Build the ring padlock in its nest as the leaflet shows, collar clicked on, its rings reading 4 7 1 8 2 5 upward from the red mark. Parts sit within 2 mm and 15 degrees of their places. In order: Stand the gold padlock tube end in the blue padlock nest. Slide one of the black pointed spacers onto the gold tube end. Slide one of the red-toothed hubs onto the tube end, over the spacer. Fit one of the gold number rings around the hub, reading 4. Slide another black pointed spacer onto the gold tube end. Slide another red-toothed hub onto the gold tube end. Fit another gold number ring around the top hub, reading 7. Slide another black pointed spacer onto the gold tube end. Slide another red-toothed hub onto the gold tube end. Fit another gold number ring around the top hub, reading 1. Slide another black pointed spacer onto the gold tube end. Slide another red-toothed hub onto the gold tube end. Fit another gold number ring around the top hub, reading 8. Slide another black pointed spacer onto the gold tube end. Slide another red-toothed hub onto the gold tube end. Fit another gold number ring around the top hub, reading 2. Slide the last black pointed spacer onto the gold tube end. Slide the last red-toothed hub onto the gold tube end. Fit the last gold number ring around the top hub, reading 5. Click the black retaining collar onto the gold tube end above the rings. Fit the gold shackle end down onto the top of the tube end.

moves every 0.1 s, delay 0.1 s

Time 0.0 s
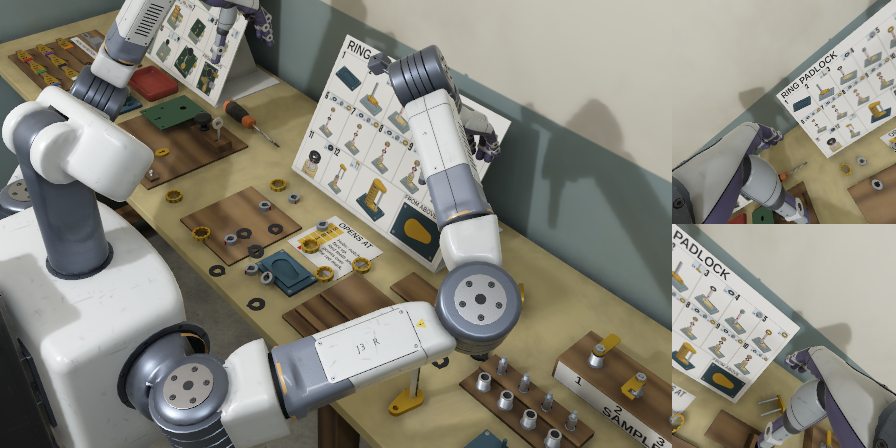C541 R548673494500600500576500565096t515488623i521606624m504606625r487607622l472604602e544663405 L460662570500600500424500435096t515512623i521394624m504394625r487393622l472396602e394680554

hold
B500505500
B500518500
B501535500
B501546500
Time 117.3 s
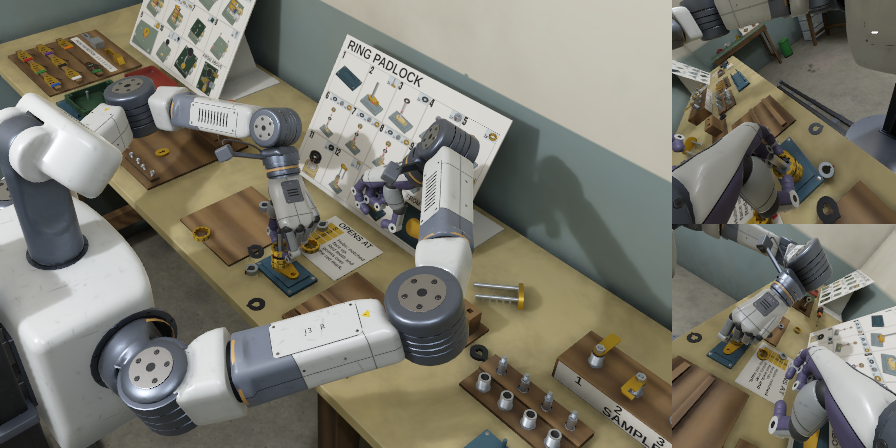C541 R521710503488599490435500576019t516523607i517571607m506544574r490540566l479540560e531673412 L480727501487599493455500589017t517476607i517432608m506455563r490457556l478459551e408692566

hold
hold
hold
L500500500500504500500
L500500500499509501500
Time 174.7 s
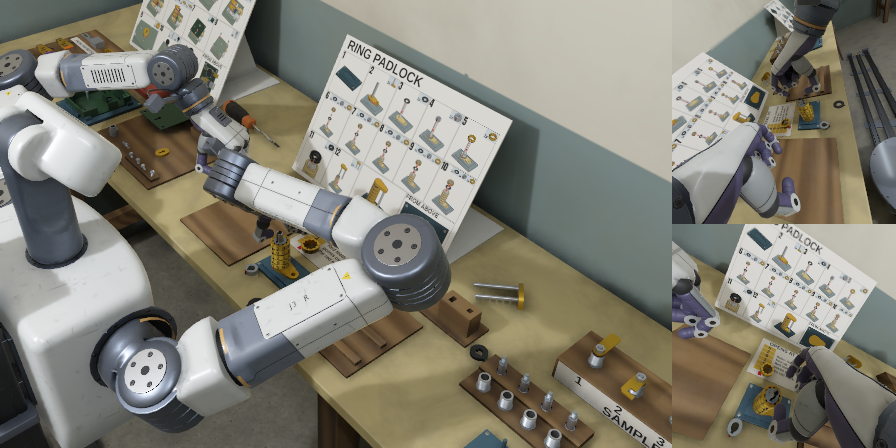C541 R483711499493599515583498556025t516519606i516574608m507543571r490542561l478540555e526659415 L454711526494599486408499539022t517479606i517427607m506457574r490460566l479461559e362679569

R555507468499491501500i500500499l501499504 L521514437499518500500
R556509466500491500500r500500502l500500502 L521513438499517500500
R556509466500491500500r500500502 L520513439500517500500e561493496
R556509466500490500500 L518513441500517499500e561494491
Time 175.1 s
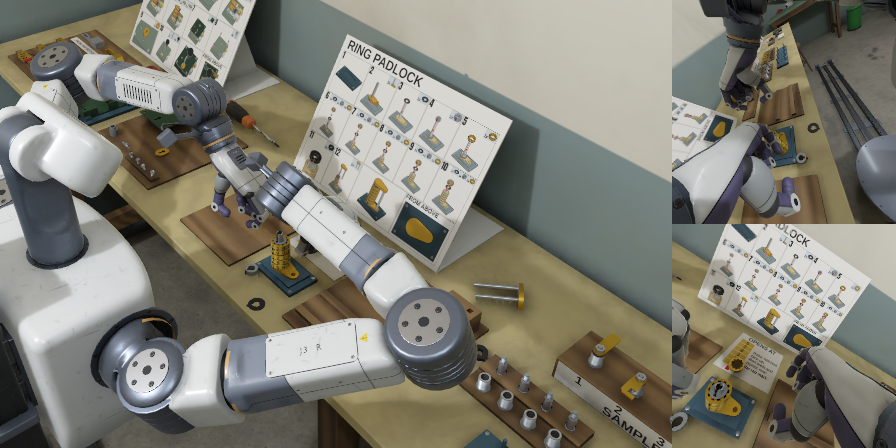C541 R501712488490599513576499565025t516519606i516574607m507544574r490540564l479539559e530669394 L462716505490599488418499557022t517479606i517427607m506457574r490460566l479461559e379677570

R557509466500491500500 L516513451500517499500e554498489
R557509466500491500500 L513515462499515500500e544505490
R557509467499491500500m500500501 L509521473499509500500
R556509467499490500500 L506527479
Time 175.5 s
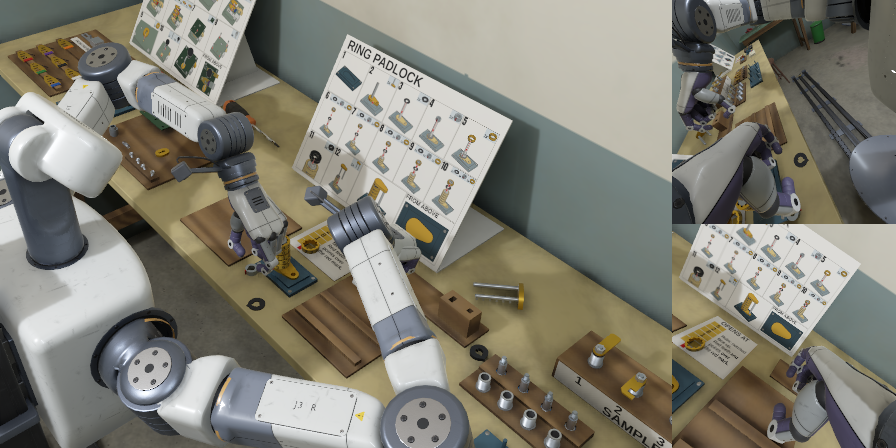C541 R523716474488599511568499574025t516519606i516574607m507544574r490540566l479539560e527680369 L468721485488599490433499574022t517479606i517427607m506457574r490460566l479461559e401676566

R556509466500490499500 L503527487
R556509467500491499500 L502522494
R553510469500490499500e491505485 L500514499
R546513473499490500500
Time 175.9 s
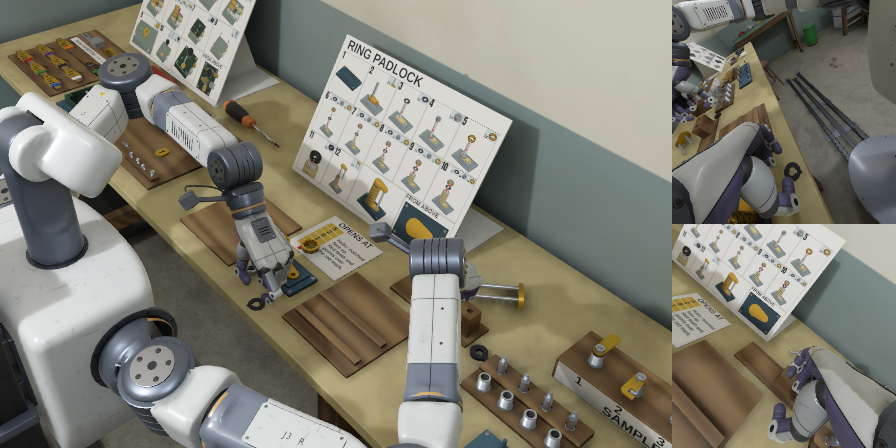C541 R548720460487599509556500583025t516519606i516574607m507544575r490540566l479539560e521687355 L470732479488599490435500576022t517479606i517427607m506457574r490460566l479461559e408681565

R536519478
R525526484500497500500
R514527492
R506523497
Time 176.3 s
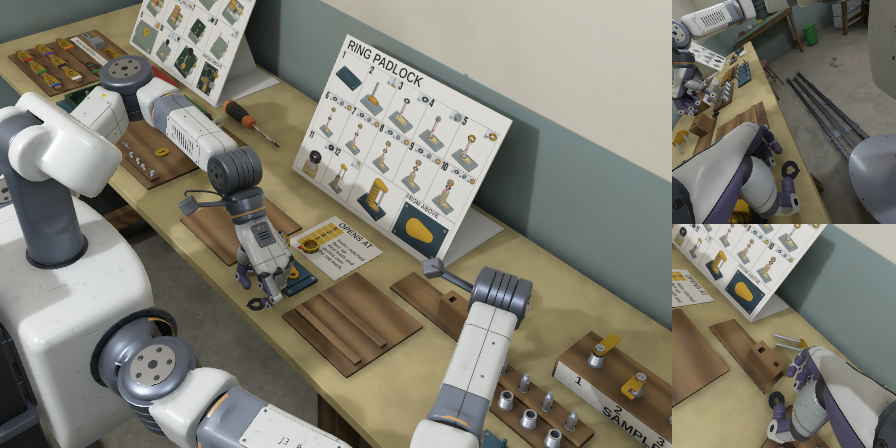C541 R561728452486599508549500587025t516519606i516574607m507544575r490540566l479539560e520689354 L470733479488599490435500576022t517479606i517427607m506457574r490460566l479461559e407681565

R501514500
hold
hold
hold
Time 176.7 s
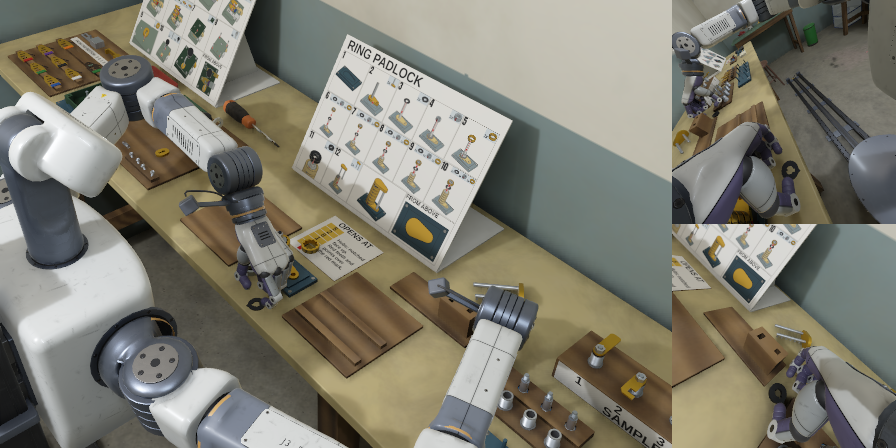C541 R562733451486599508549500587025t516519606i516574607m507544575r490540566l479539560e520690353 L470733479488599490435500576022t517479606i517427607m506457574r490460566l479461559e407681565

L501501500
L501503500
L500505500
L500506500500501500500
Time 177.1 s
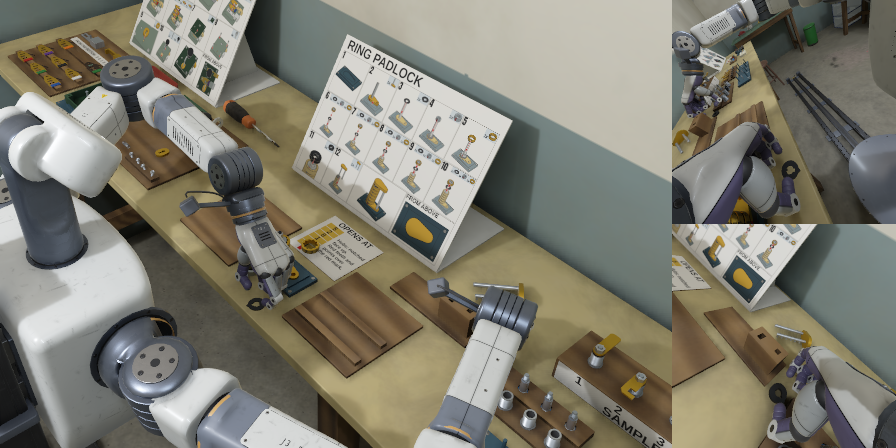C541 R562733451486599508549500587025t516519606i516574607m507544575r490540566l479539560e520690353 L470734479488599490435500576022t517479606i517427607m506457574r490460566l479461559e408681565

L500506500
L501506500
L500506500
L500506500
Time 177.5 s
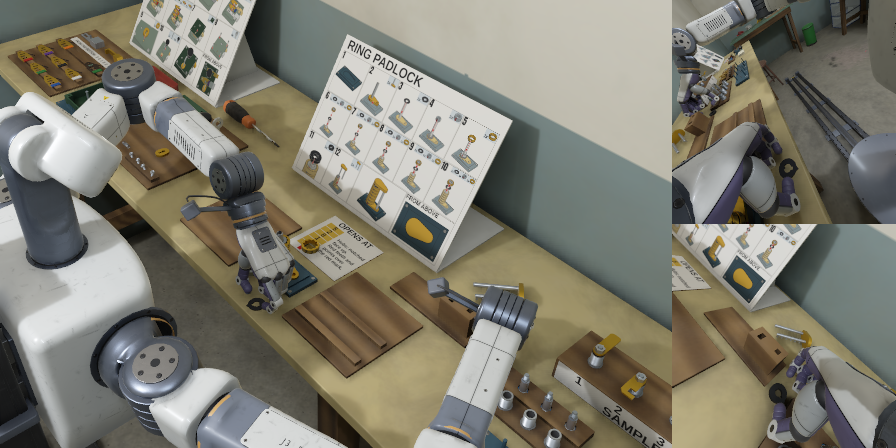C541 R562733451486599508549500587025t516519606i516574607m507544575r490540566l479539560e520690353 L470736479488599490436500577022t517479606i517427607m506457574r490460566l479461559e408683565

L500506500
L500505500e500499500
hold
L500501500
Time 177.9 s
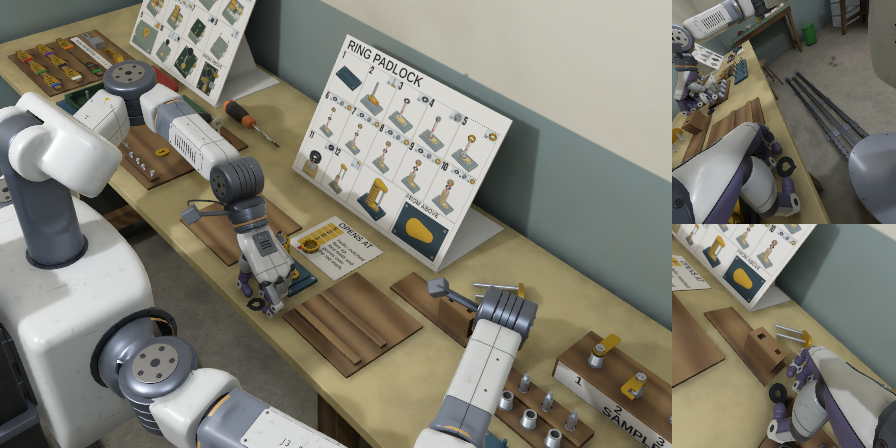C541 R562733451486599508549500587025t516519606i516574607m507544575r490540566l479539560e520690353 L470738479488599490436500577022t517479606i517427607m506457574r490460566l479461559e408683565

hold
hold
hold
L500501500
L500502500
hold
L500500500
hold
Li499500501
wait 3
Lt500495500i500505500
hold
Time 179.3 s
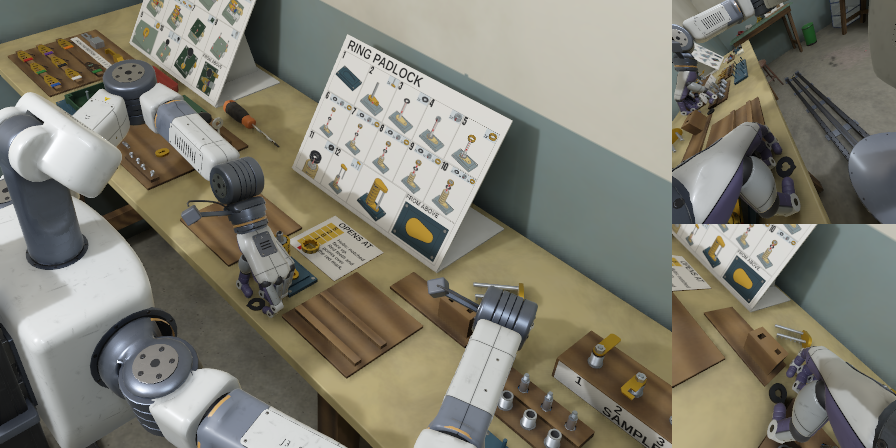C541 R562733451486599508549500587025t516519606i516574607m507544575r490540566l479539560e520690353 L470738479488599490436500577020t517478606i517428608m506457574r490460566l479461559e408683565

Li501505500
L500501500i501505500
Li501505500
Lt500498500i500502500
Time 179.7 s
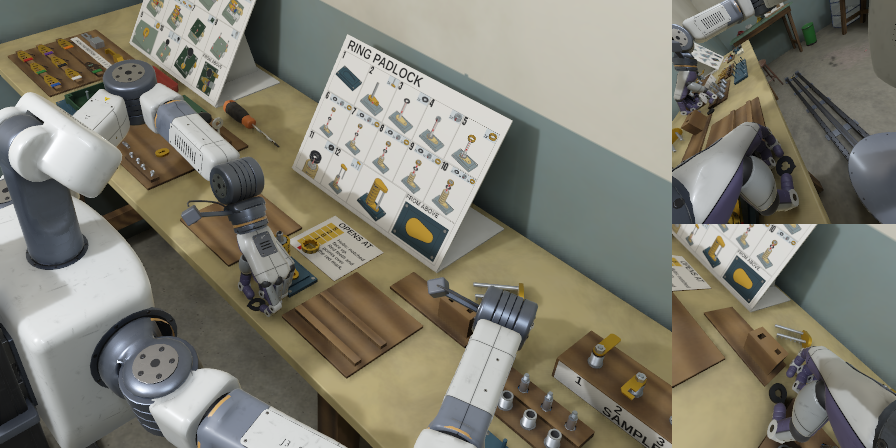C541 R562733451486599508549500587025t516519606i516574607m507544575r490540566l479539560e520690353 L470738479488599490436500577014t517474606i518434608m506457574r490460566l479461559e408683565

Lt500500499i500501499
Lt500498499i500503498m500500497r500500497l500500498
L500498500
L500490500t501497500i501505499m500500497r500500497l501500497
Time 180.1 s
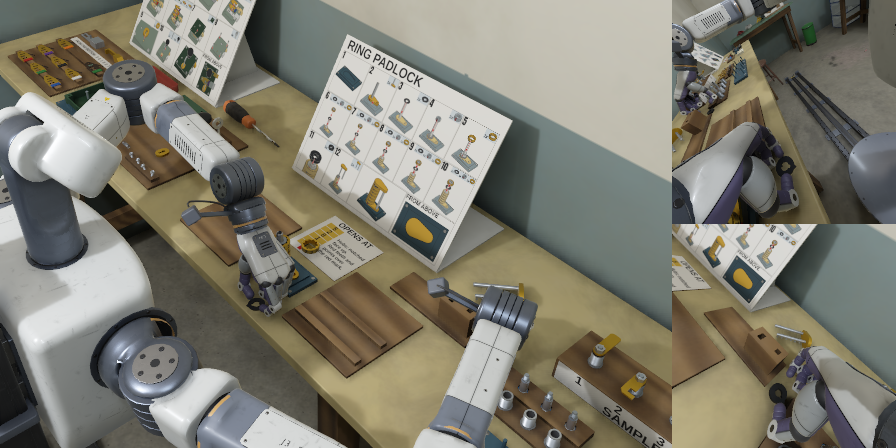C541 R562733451486599508549500587025t516519606i516574607m507544575r490540566l479539560e520690353 L470738479488599490436500577014t517474606i517434607m506457572r490460565l479461558e408683565

L501480502t500497499m500500497r500500497
L503470505m500500497r500500497l501500498
L505466509500498499500m500500497r500500497l500500498
L506469513501493496500
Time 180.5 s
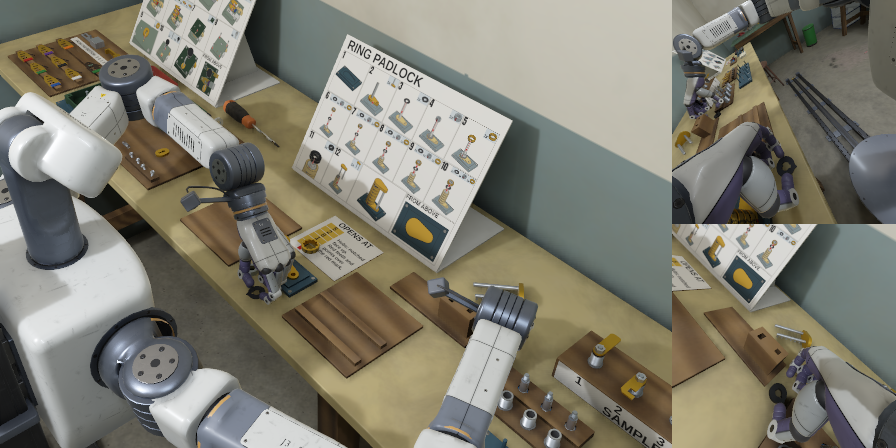C541 R562733451486599508549500587025t516519606i516574607m507544575r490540566l479539560e520690353 L471730480488599490436500577013t517474607i518434608m506457569r490460561l479461556e407681565

L509471519502487493500m500500497r500499498l500499498e479479503
L514467528504481489500e472472502
L518465534505477488500
L518467534506477488500m500499499r499499499l500499499
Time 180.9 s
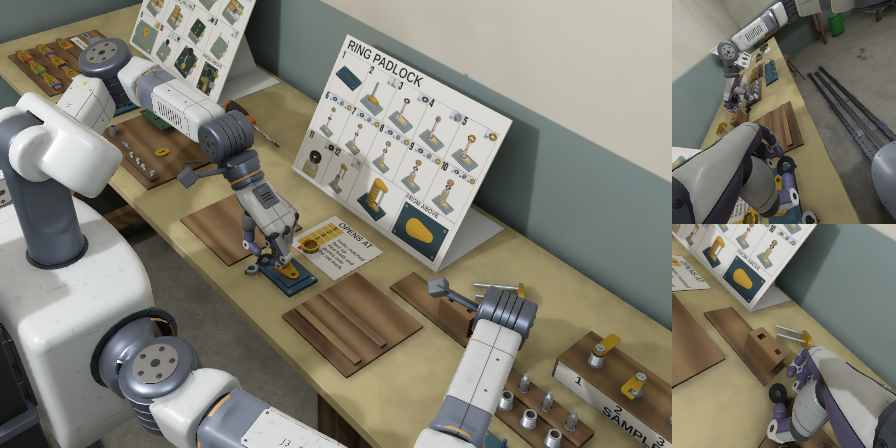C541 R562733451486599508549500587025t516519606i516574607m507544575r490540566l479539560e520690353 L477715491503600494420506559013t517474607i518434608m506457565r491459559l479460553e397670566

L516475530506479490500
L514486525505484492500
L511498519504489494500r500499499
L506511511
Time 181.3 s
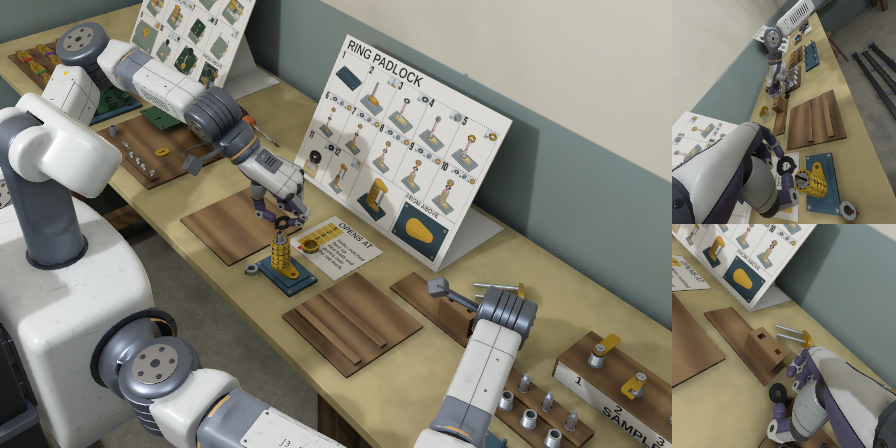C541 R562733451486599508549500587025t516519606i516574607m507544575r490540566l479539560e520690353 L483709501515599502409513540014t517474607i518434608m506456565r490459558l478459553e392665565

L503516505
hold
L500504500
hold
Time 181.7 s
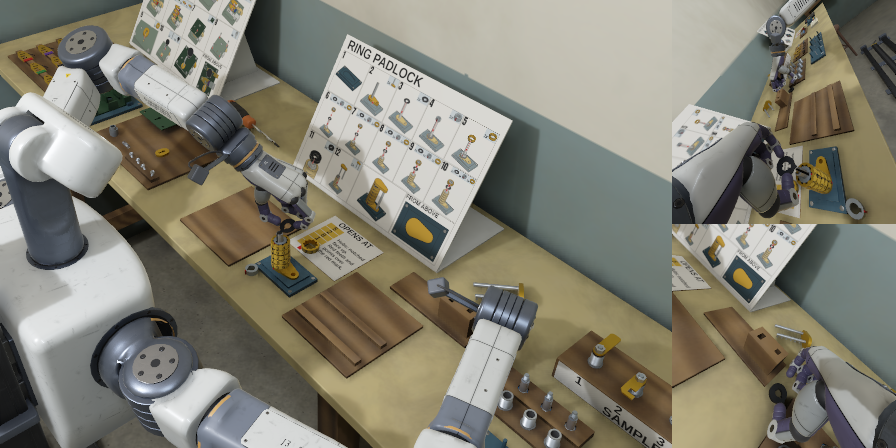C541 R562733451486599508549500587025t516519606i516574607m507544575r490540566l479539560e520690353 L483713503516599503409513539014t517474607i518434608m506456565r490458558l479459553e392667566

hold
hold
L499501499
L497501498499501501500
L495501498
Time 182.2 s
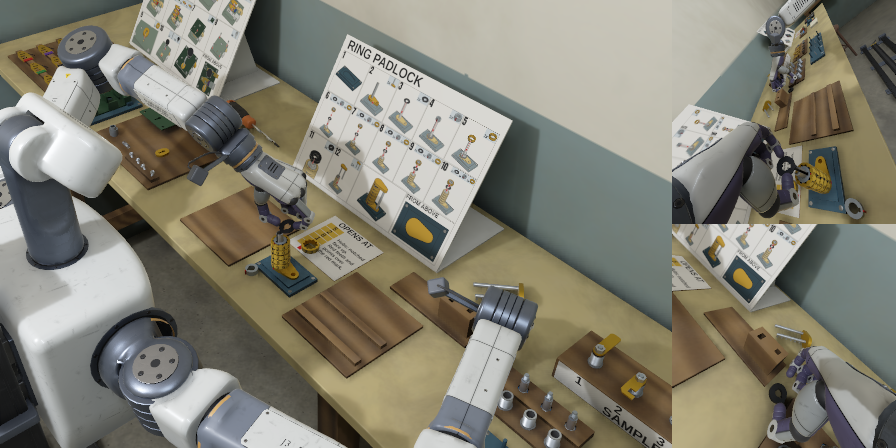C541 R562733451486599508549500587025t516519606i516574607m507544575r490540566l479539560e520690353 L483713502515599503409513540014t517474607i518434608m506456565r490458558l479459553e392667566

L494501498499502501500
L494502498499502501500
L495502498e497499500
L495502498499501501500e497498500
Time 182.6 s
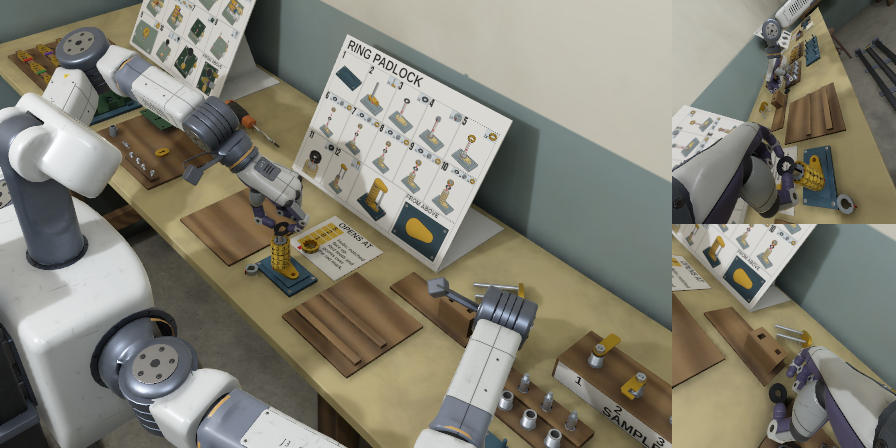C541 R562733451486599508549500587025t516519606i516574607m507544575r490540566l479539560e520690353 L481714502514599501410512541014t517474607i518434608m506456565r490458558l479459553e391668567

L497502499499501501500
L498504500
L500505501
L501504501
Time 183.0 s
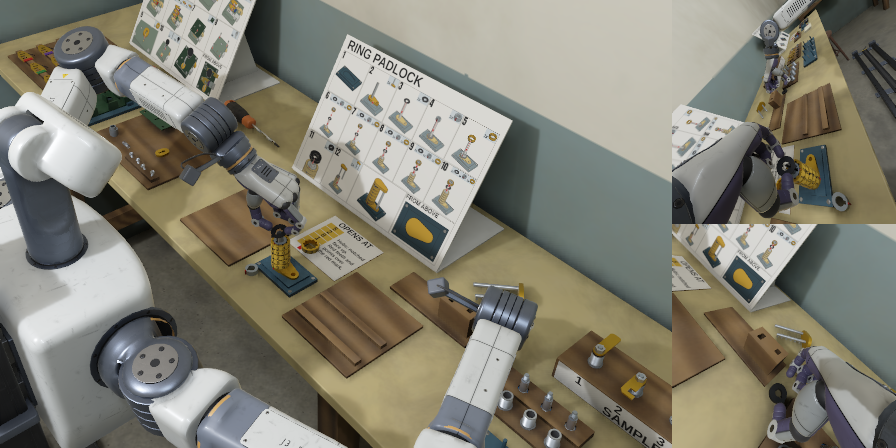C541 R562733451486599508549500587025t516519606i516574607m507544575r490540566l479539560e520690353 L480715501513599500410512542014t517474607i518434608m506456565r490458558l479459553e390668567

L501503500498500502500
L501503500496500505500
L501504500494500508500
L501505501493500509500
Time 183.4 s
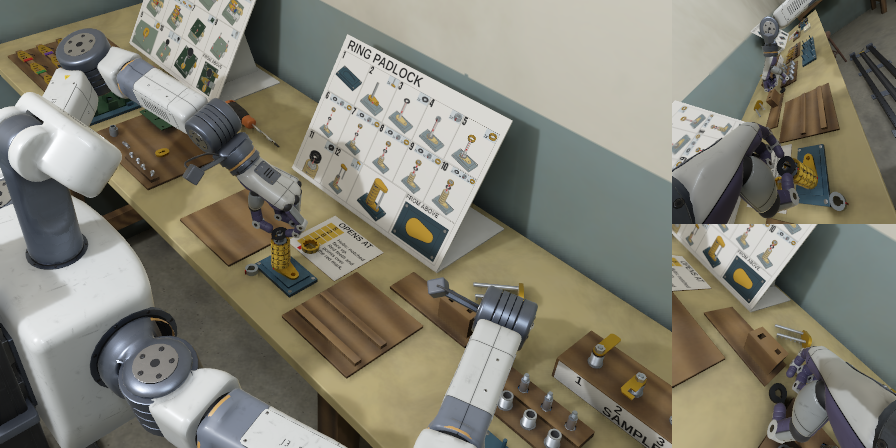C541 R562733451486599508549500587025t516519606i516574607m507544575r490540566l479539560e520690353 L480716501508600496410509542014t517474607i518434608m506456565r490458558l478459553e391669567

L500503501495500506500
L500501500
hold
hold
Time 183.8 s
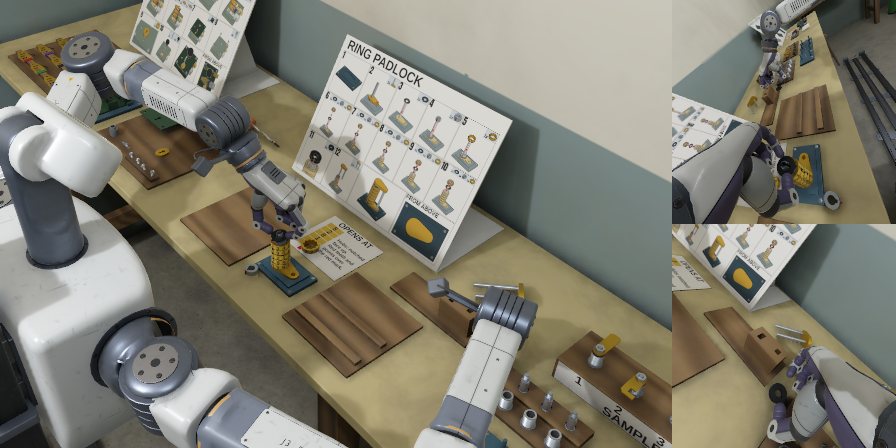C541 R562733451486599508549500587025t516519606i516574607m507544575r490540566l479539560e520690353 L480717501502600491409506541014t517474607i518434608m506456565r490458557l479459553e392671567

hold
L500501500500500501500
L500505500497499504500
L501508501495499508500i500504498
L501508501495499507500t500501500i500498500m500500501r500500501l500500501
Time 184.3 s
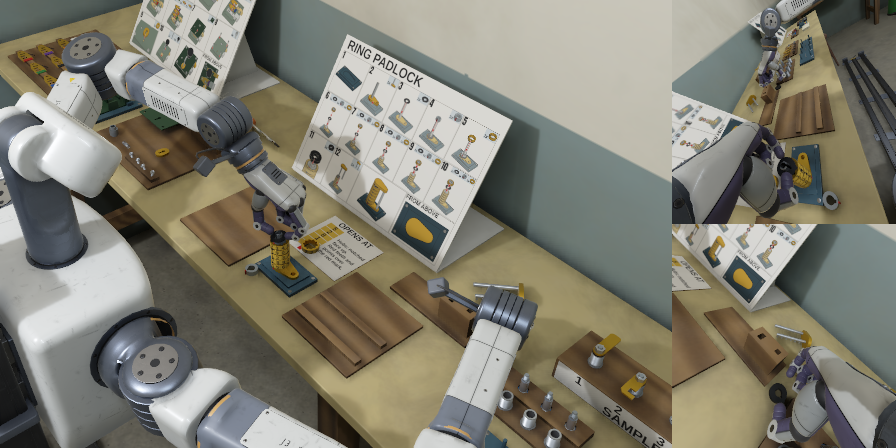C541 R562733451486599508549500587025t516519606i516574607m507544575r490540566l479539560e520690353 L480719501498599488409503540010t517472605i518437607m506456565r490458558l478459553e393672567

Lt500506501i499492501m500501504r500501503l501501503
Lt500509502i499489501m500501505r500501505l501501504
Lm500500506r500501505l501501504
Lt499504500m500500505r500500502l500500502
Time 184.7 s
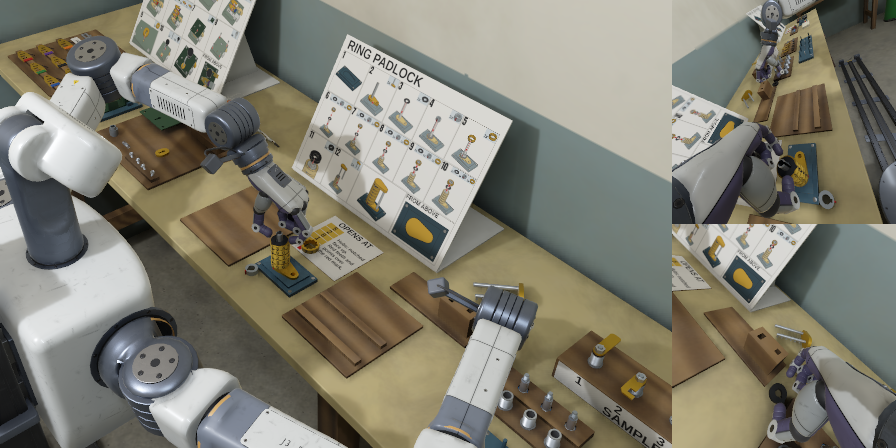C541 R562733451486599508549500587025t516519606i516574607m507544575r490540566l479539560e520690353 L479720501495599486408501540023t517480607i517427608m506457570r490459562l479460557e394673567

Lt499501499m500500504r500500502l500500502
Lr500500502
hold
L500499500r500500502l500501501
L500497500t501497500i500503499
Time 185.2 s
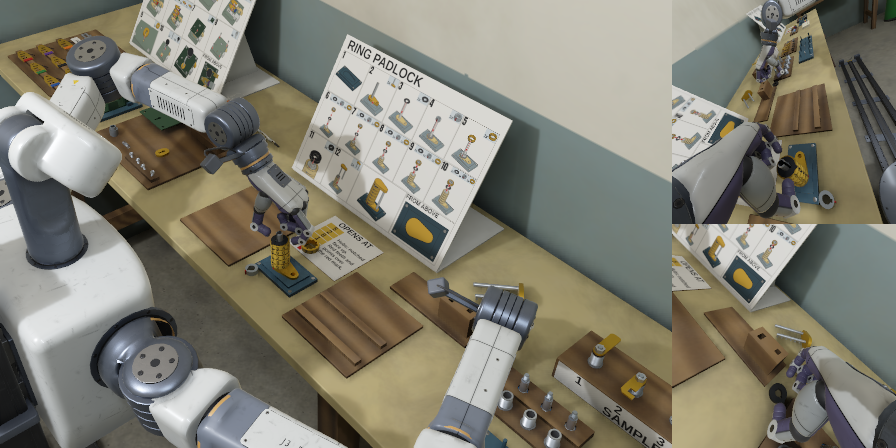C541 R562733451486599508549500587025t516519606i516574607m507544575r490540566l479539560e520690353 L480720501495599486408501540024t516481606i517426608m506457574r490459565l479460559e394673567

L500488500t500498500
L499477500t501497500i500503500e497487497
L496471500500497500500t500499500i500502500
L493474499500493500500t500499500i500501500
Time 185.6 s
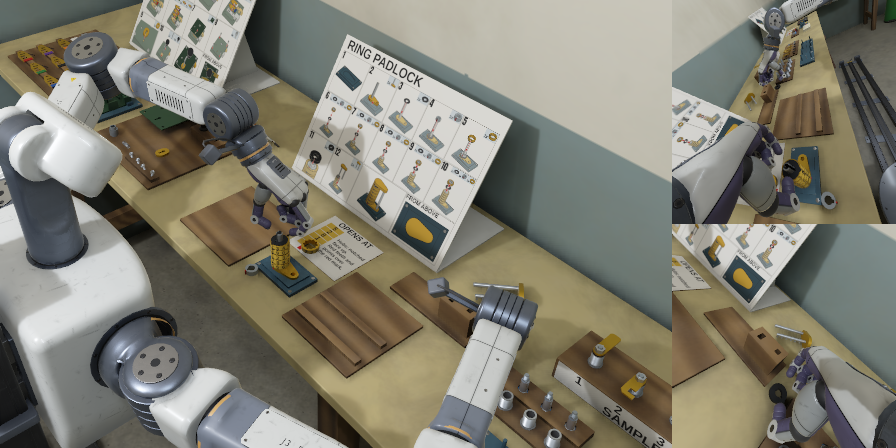C541 R562733451486599508549500587025t516519606i516574607m507544575r490540566l479539560e520690353 L479712501495599486408501539020t517478606i517429608m506457574r490459566l478461559e393669566

L492484499500486500500t500499500i500502500
L494494500500479500500i500499500
L495501500500471501500i500499500
L494503499500465501500i500499500
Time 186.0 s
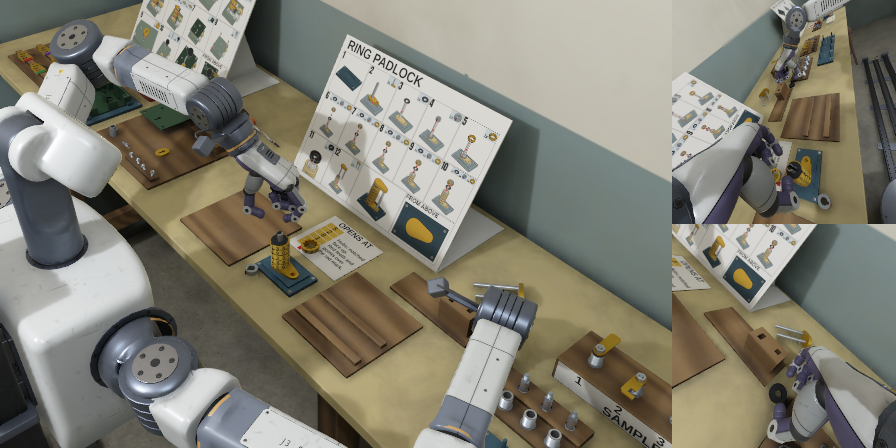C541 R562733451486599508549500587025t516519606i516574607m507544575r490540566l479539560e520690353 L477709501499599485401501513019t517477606i517429608m506457574r490459566l478461559e389662565

L493505498500460500500e503468484
L492507498500458500500
L491509499500457500500
L491511499500456500500
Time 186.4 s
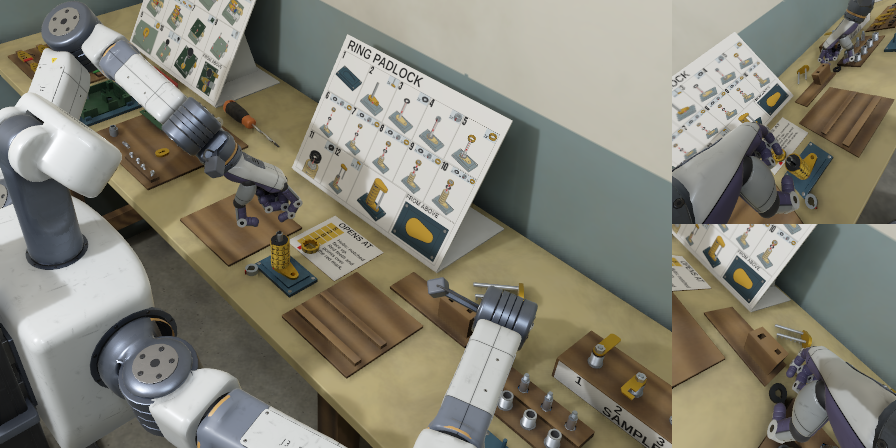C541 R562733451486599508549500587025t516519606i516574607m507544575r490540566l479539560e520690353 L474711501507599486409500459019t517477606i517429608m506457574r490459566l478461559e392650558

L491512498500456500500e533471471
L491513498500456501500e537472466
L491513498500456501500e539476464
L493512498500457501500e538483465
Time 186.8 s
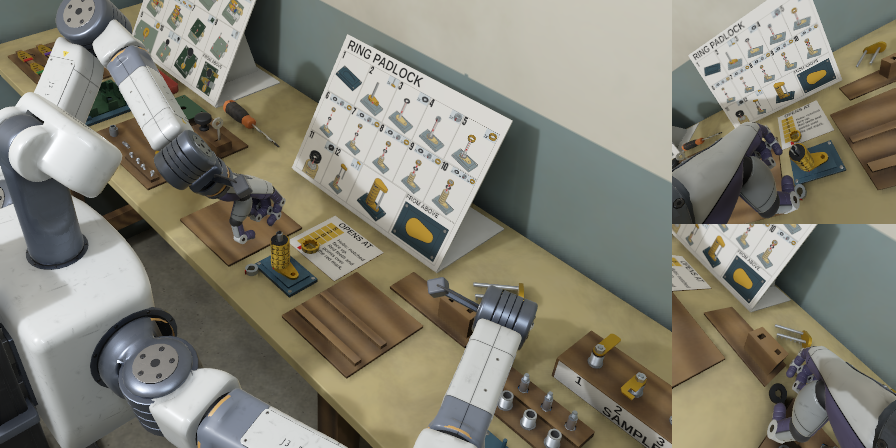C541 R562733451486599508549500587025t516519606i516574607m507544575r490540566l479539560e520690353 L470716500513599492446500416019t517477606i517429608m506457574r490459566l478461559e405640547

L494511498500459500500e536489467
L495510498500463500500e531494472
L496508498500468500500e525497478
L496509499499474501500e520500484
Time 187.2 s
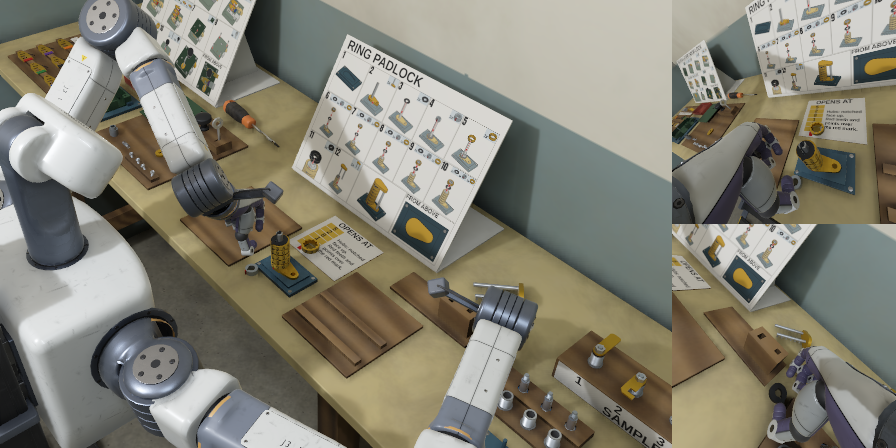C541 R562733451486599508549500587025t516519606i516574607m507544575r490540566l479539560e520690353 L468720500516599500494500400019t517477606i517429608m506457574r490459566l478461559e417637535

L494519499499484501500
L492529499500492500500
L493532499500498500500
L497526500
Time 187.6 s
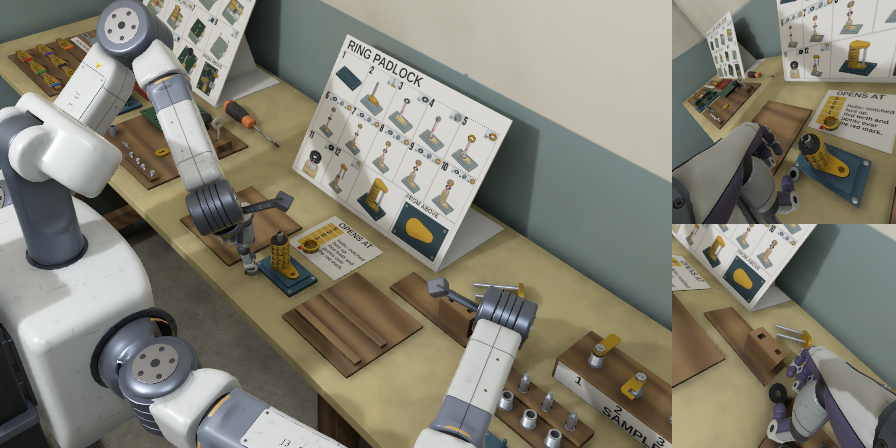C541 R562733451486599508549500587025t516519606i516574607m507544575r490540566l479539560e520690353 L466729500516599502510500400019t517477606i517429608m506457574r490459566l478461559e424640533

L499515500
L500506500
hold
hold
L500501500
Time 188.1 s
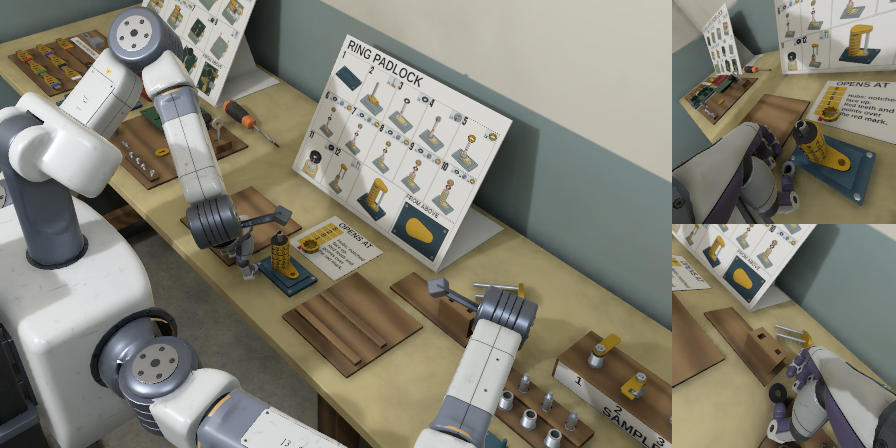C541 R562733451486599508549500587025t516519606i516574607m507544575r490540566l479539560e520690353 L466733500516599501509500400019t517477606i517429608m506457574r490459566l478461559e426642533

L500504500
L500506500
L500506500
L500505500
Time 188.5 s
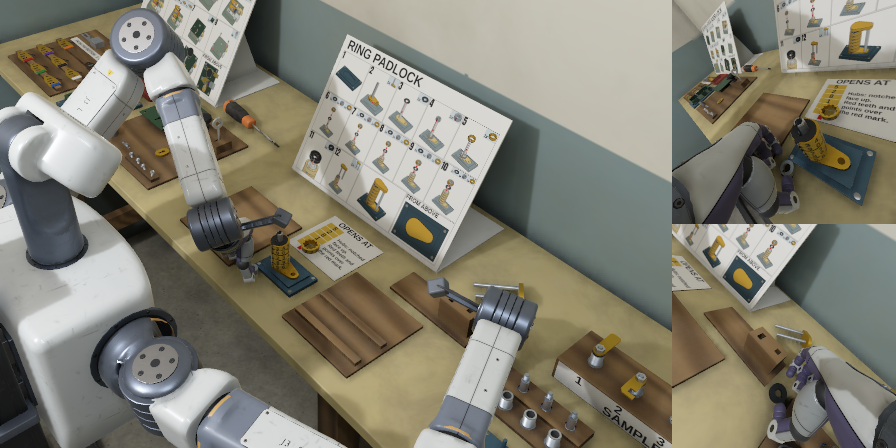C541 R562733451486599508549500587025t516519606i516574607m507544575r490540566l479539560e520690353 L466735500516599501509500400019t517477606i517429608m506457574r490459566l478461559e427643533

L500506500
L500506500e503500496
L500506500e502497494
L500505500e501494491
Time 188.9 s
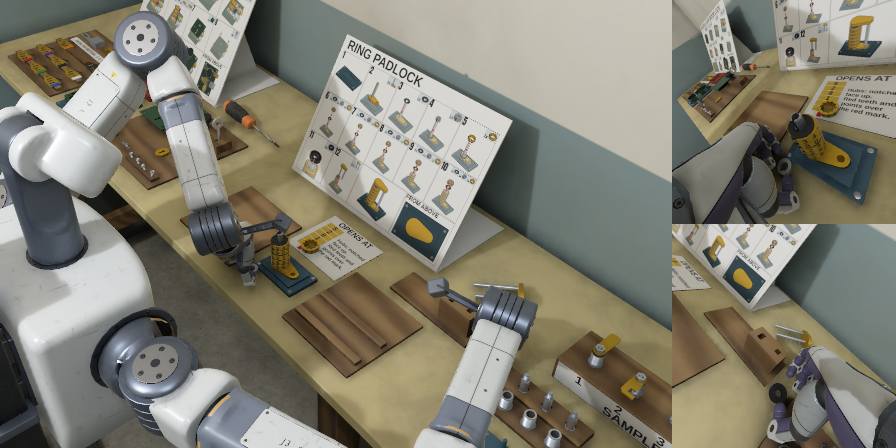C541 R562733451486599508549500587025t516519606i516574607m507544575r490540566l479539560e520690353 L466737500516599501509500400019t517477606i517429608m506457574r490459566l478461559e428644532

L500504500e500491489
Le500491490
L500500500e500503502
hold
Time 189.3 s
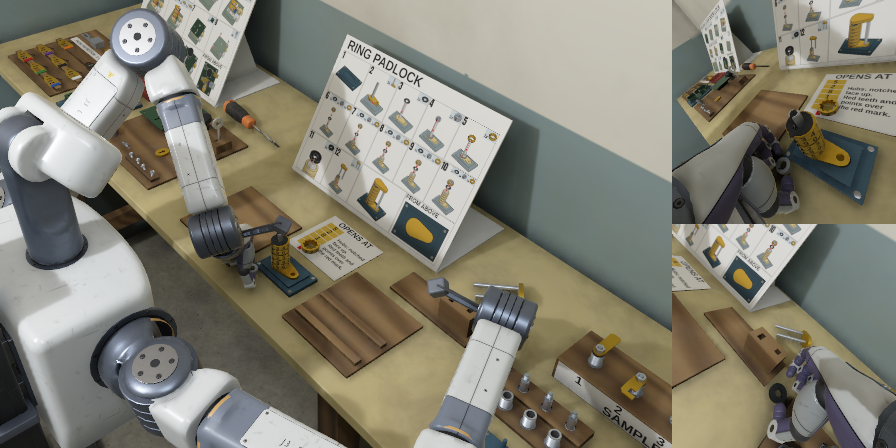C541 R562733451486599508549500587025t516519606i516574607m507544575r490540566l479539560e520690353 L466738500516599502509500400019t517477606i517429608m506457574r490459566l478461559e428641529

hold
hold
hold
hold
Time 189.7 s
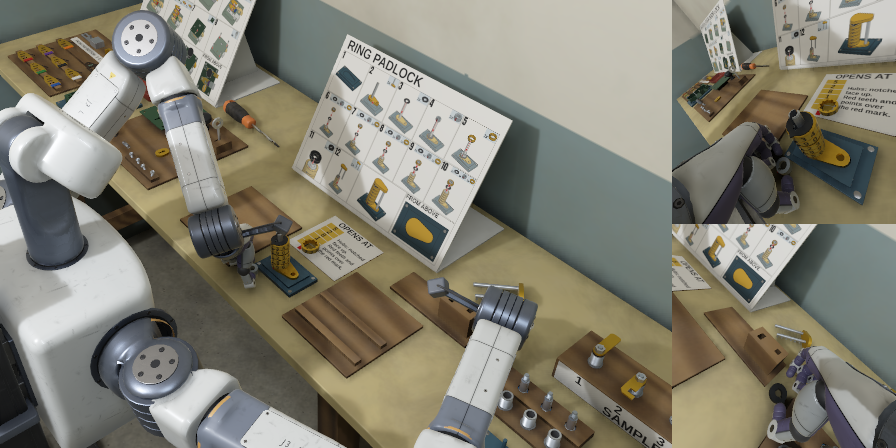C541 R562733451486599508549500587025t516519606i516574607m507544575r490540566l479539560e520690353 L466738500516599502509500400019t517477606i517429607m506457574r490459566l478461559e428642530

L500500500t500495500i500505500
Lt501495500
Li501505500
Li501505500
Lt500499500i501505500
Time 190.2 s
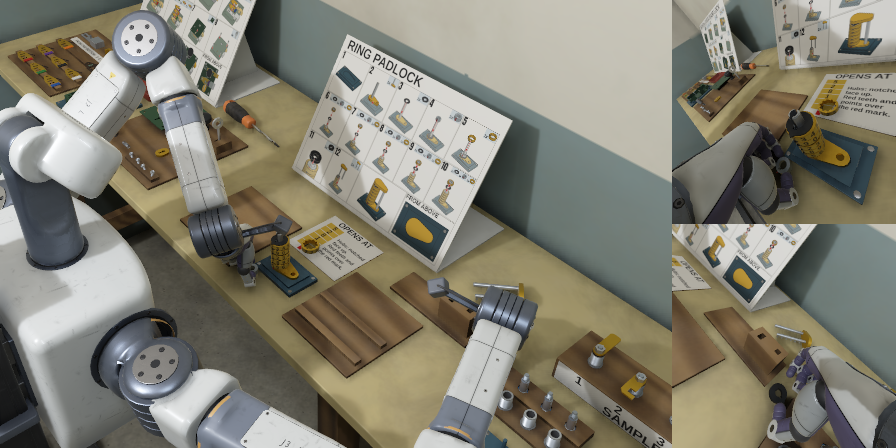C541 R562733451486599508549500587025t516519606i516574607m507544575r490540566l479539560e520690353 L466738500516599501509500400011t518472606i518434608m506457574r490459566l478461559e428642530

Lt500498500i500505500
Lt500501499i500501499
Lt500498498i500503498m500500498r500500498l501499498
L500498500m500500497r500500497
